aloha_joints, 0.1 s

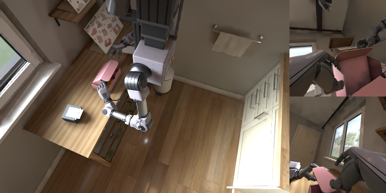R joints -11 22 133 91 -59 -28, 373 -87 218, 4 81 -59, 56 47 68, 25, tips 15 18 125, 23 74 126, 5 44 74, -11 40 66, -27 37 59. L joints -20 17 104 145 -49 -122, 396 113 125, 70 -68 -23, -17 16 -97, 17, tips 14 -25 124, 23 -70 125, 5 -43 72, -11 -40 64, -27 -38 58. Torso joints 659. Base. Camera -195 674 1286, 18 -43 -88, -94 -35 -2
[-0.343, 0.297, 1.809, 2.534, -0.862, -2.136, 0.17, 0.014, -0.025, 0.124, 0.023, -0.070, 0.125, 0.005, -0.043, 0.072, -0.011, -0.040, 0.064, -0.027, -0.038, 0.058, -0.190, 0.385, 2.313, 1.588, -1.026, -0.485, 0.27, 0.015, 0.018, 0.125, 0.023, 0.074, 0.126, 0.005, 0.044, 0.074, -0.011, 0.040, 0.066, -0.027, 0.037, 0.059, 0.659, 0.000, 0.000, 0.000]

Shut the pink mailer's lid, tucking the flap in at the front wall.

[-0.342, 0.298, 1.807, 2.537, -0.866, -2.135, 0.13, 0.016, -0.028, 0.124, 0.023, -0.064, 0.124, 0.005, -0.043, 0.072, -0.011, -0.040, 0.063, -0.027, -0.038, 0.057, -0.122, 0.194, 2.330, 1.377, -1.252, -0.276, 0.27, 0.015, 0.018, 0.125, 0.023, 0.074, 0.126, 0.005, 0.044, 0.074, -0.011, 0.040, 0.066, -0.027, 0.038, 0.059, 0.659, 0.000, 0.000, 0.000]
